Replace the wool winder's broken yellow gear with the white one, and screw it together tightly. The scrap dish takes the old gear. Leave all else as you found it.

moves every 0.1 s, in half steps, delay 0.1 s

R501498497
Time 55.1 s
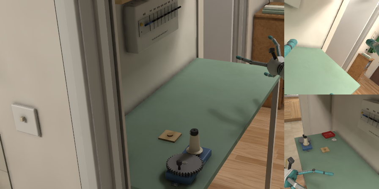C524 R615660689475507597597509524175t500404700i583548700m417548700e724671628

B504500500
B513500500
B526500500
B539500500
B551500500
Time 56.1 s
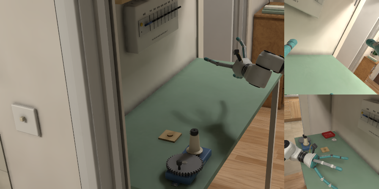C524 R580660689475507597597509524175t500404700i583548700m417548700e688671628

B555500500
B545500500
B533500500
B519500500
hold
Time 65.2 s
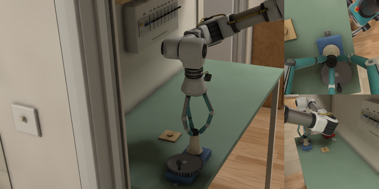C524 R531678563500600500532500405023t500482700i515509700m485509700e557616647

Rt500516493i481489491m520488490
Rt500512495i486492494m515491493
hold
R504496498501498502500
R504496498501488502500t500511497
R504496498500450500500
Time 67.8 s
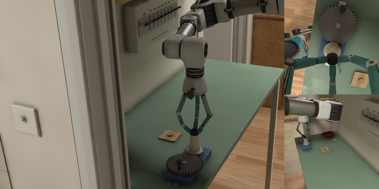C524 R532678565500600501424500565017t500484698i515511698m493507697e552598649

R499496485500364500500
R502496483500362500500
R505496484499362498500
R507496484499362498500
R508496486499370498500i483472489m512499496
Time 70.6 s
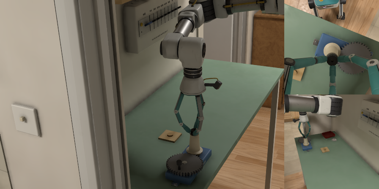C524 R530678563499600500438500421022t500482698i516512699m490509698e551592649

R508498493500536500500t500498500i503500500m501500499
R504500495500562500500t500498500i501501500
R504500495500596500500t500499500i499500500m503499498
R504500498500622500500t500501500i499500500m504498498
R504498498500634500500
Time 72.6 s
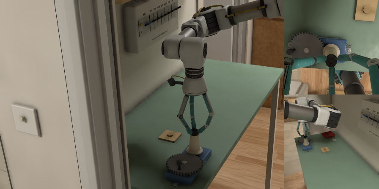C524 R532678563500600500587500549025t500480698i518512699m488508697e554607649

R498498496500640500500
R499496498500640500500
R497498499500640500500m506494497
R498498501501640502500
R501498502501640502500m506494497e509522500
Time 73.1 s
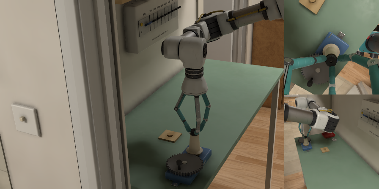C524 R532678562500600499586499450024t500480698i518512699m489508697e556612648

R499496503501640502500
R501498502500640500500t500502500
R499498503500620500500t500503500
R499498503500576500500m502488498
R501498502502534499500
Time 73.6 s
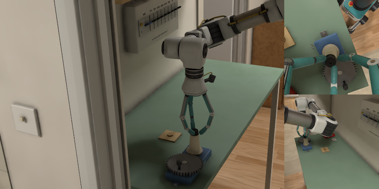C524 R531678562500600499506499400025t500480698i518512699m492512697e558618647

Rt500503499m501488498
hold
Rm500487498
Rt500499501i498498501m493494502
R504498503501496502500t500498501i493495501m492496502
R504498503501494502500t500503499i495496498m501494499
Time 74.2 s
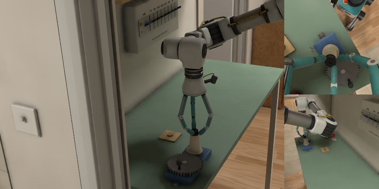C524 R531678562500600500498500400025t500479699i518511699m491511698e558619646

R501498502501490502500t500510497i490494495m512490495
R500498500500470500500t500514495i486492493m519487492
R500498500500430500500
R502496499500394500500t500511497i487492495m517487493
R502496499500374500500t500510497
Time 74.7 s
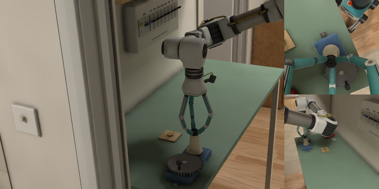C524 R532678563500600500509500400020t500482698i513508698m487510699e558618647

R502496499500366500500i490488495m520491493
R500496500501364502500m520492493
R502496499501366502500
R500496500501366502500
R500496500502366499500
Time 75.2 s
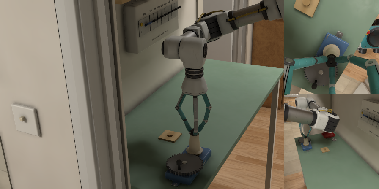C524 R532678563500600500590500456019t500483697i513509698m488509699e556612648

R500496500500366500500
R500496500500366500500
R500498500500366500500i488488494m518491493
R500498500500366500500
R499496498501366502500
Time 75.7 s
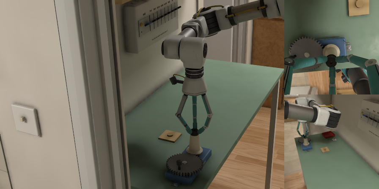C524 R532678563500600500586500551019t500482697i513509698m488509698e554606649

R499496498500366500500
R499496498500364500500
R498498496500364500500
R501498497500364500500
R501496497498366501500
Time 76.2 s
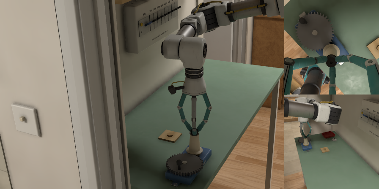C524 R532678563500600500504500600019t500482697i514508698m489509698e553602649

R500498496500366500500
R502498495500366500500
R503498496500366500500
R503498496500366500500
R503498496500366500500
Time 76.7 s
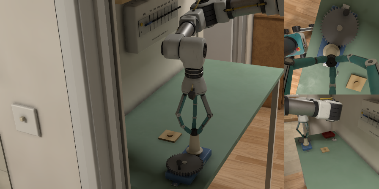C524 R531678563500600500418500557019t500482697i514508698m489509698e552598649

R504498495500366500500
R505498497500366500500
R505498497500366500500
R505498497502366499500
R505498497502386499500
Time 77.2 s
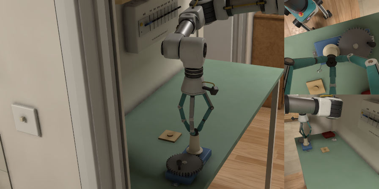C524 R531678563499600500404499472020t500483697i514508698m489510698e551594649

R506498499502428499500
hold
hold
R504498500500498500500
Rt501509498i486490494m517491493
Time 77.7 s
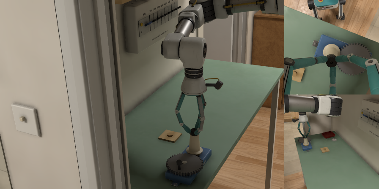C524 R531678563499600500438500422020t500483697i514508698m489510698e551593649

hold
hold
R504498500500504500500t500505499i492494497m509495497
R504498500500510500500t500501500i499499500m501499500
R506498499500526500500t500499500i501500500m499500500
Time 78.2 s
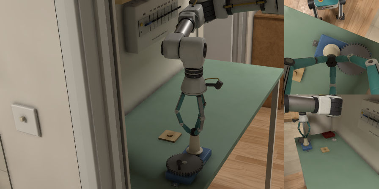C524 R531678563499600500438499421020t500482698i515509698m489510699e551593649

R504498500502546499500t500498500i501500500m499500500
R504500500500582500500t500497499i502500499m499500499
R502500499500612500500
R502498499500632500500t500500499i501501500
R502496499500638500500t500502500
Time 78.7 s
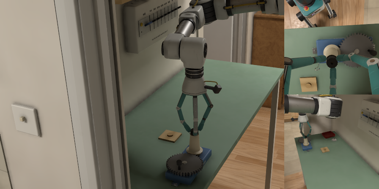C524 R532678563500600500407500463027t500479697i518509698m487512698e551594649

R504498498500640500500
R504498498500640500500e505512504
R503498496500640500500
R501498497500640500500i499500500
R501500497501640502500t500499501i500501500m496501501
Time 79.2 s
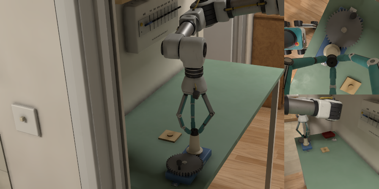C524 R532678563500600500421500561025t500481697i518510698m487512698e552597649

R501498497501642502500t500498501i501501500m495501501
R502498499501642502500
R504498498498640501500t500498501i501500501
R504498498498640501500t500498501i501500501m498500500
R504498498500640500500t500498501i501500501
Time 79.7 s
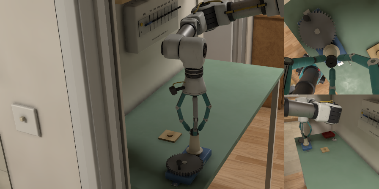C524 R532678563500600500513500599031t500479699i519511699m482513699e553601649

R503498496500640500500i501501500m498500500
R501498497500640500500t500499500
R501498497501640502500t500499500
R504498498502642499500i501500500
R503498496500640500500
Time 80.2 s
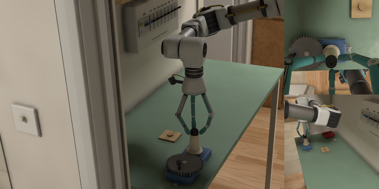C524 R531678563500600500592500539034t500477699i520512699m480513699e555607649

R504498498500640500500m500499500
R502498499500640500500
R502498499500642500500
R501498497500642500500
R504500498502640499500
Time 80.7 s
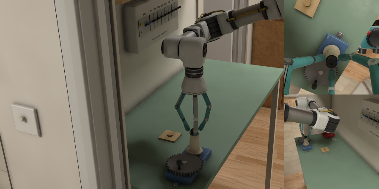C524 R531678563500600499580500439034t500477699i521512699m480512699e556612648

R504498498502640499500
R504498498500632500500e509524495
R501498497501594502500
R501498497501550502500
R501498497
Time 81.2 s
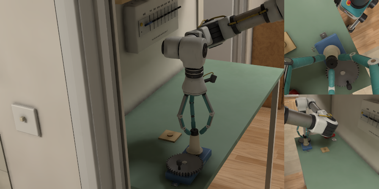C524 R532678563500600500501500400034t500477699i521512699m480512699e558618647

hold
hold
R502498499500496500500t500502500i498499500m502499500
R502498499500494500500t500508500i493496500m507496500
R501496497500492500500t500501500i499499500m502499500
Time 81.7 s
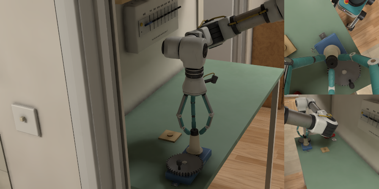C524 R531678563500600500499500400032t500478699i520511699m481511699e558619647

R503496496500482500500t500506499i492496498m508495498
R503498496500448500500t500503500i498499500m500501500
R504498498500408500500i497498501
R504498498500380500500t500501499i498498499m504499499
R504498498500368500500t500506497i491493496m513493496
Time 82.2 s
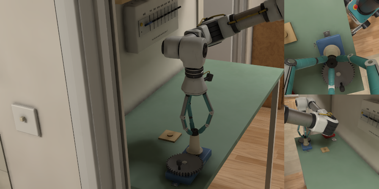C524 R532678563500600500534500406023t500483699i515510700m483510699e558617647

R501498497500366500500t500511496i485490493m519489493
R501498497500366500500i486492495m517491494
R502496499500366500500t500508498i490495497m513493496
R502496499500366500500i489495497
R501496497500366500500m513493495
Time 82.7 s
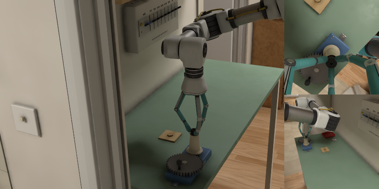C524 R531678563500600500597500477020t500483699i514508699m485508699e556611649

R503498496501366502500t500509497i489494496m514493495
R503498496501366502500t500511497i487493495m517492494
R504496498501366502500t500512496i485492494m518490493
R504496498500366500500t500508498i489495496m513493495
R504496498502366499500
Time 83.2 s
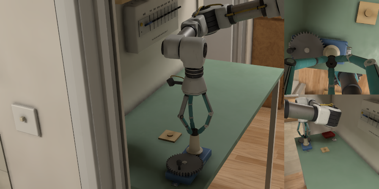C524 R531678563499600500572501569020t500484698i514508699m485508699e554605649

R504496498502366499500
R504496498500366500500t500510496i488495495m515493494
R504498498500366500500t500512496i486493494m517492493
R504496498500366500500t500513496i483492494m519490493
R504496498500364500500i483492494m518490493
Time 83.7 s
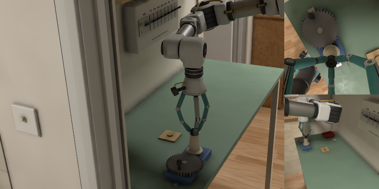C524 R531678563500600500481500598020t500483698i514507698m485508699e553601649

R504496498500364500500
R503496501500366500500
R503496501500366500500
R503496501502366499500
R502496499502366499500
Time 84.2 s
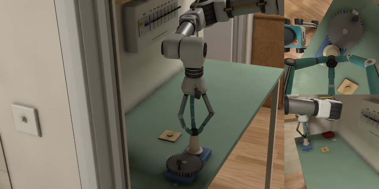C524 R531677563500600499407500537020t500484698i514508699m485508699e552597649

R502496499500366500500
R502496499500366500500
R502496499500366500500t500510497i486494495m516491494
R502496499501374502500t500507498i489496496m513492495
R502496499501410502500t500508497i487494495m515491494
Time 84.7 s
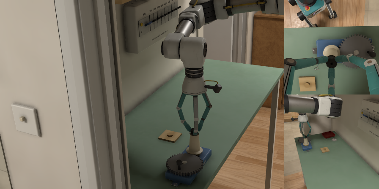C524 R532677563500600500418500442020t500484698i514508699m485508699e551594649

R502496499500452500500t500507498i489495496m513492495
Rt500508498i488495496m514492495
Rt500510497i486493495m516491494
Rt500512497i484492494m518490493
Rt500509497i487494495m514492495
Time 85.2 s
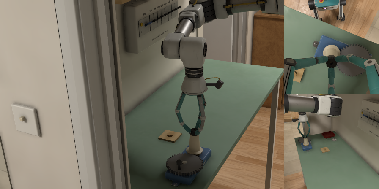C524 R532677563500600500439500421020t500484699i514508699m485508699e551593649

R502496499501502502500t500503499i496498498m505497498
R502496499501508502500t500499500i501500500m499500500
R502498499500524500500t500498500i501501500
R501498497500546500500t500498500i501501500m498501500
R502498499500580500500t500497500i501501500m498501500
R501498497500612500500t500497500i502502500m497502500
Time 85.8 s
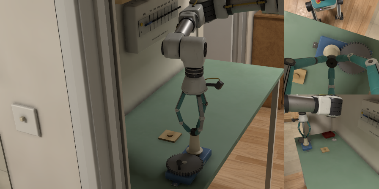C524 R532677563500600500430500429024t500482699i516509699m483509699e551593649

R502498499500632500500
R502498499500638500500t500498500i503502500m498501500e504510503
R504498498500640500500m499501500
R503498496500640500500t500498500m499501500
R503498496500642500500
